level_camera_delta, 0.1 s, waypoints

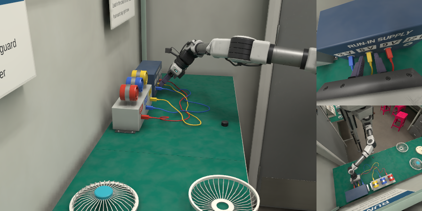R 17 515 1500, -65 75 10, 16 1 99, 30. Base. Camera 1365, 0 39 92, 100 0 0

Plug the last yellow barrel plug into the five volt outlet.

R510487499500500499500 B500500500
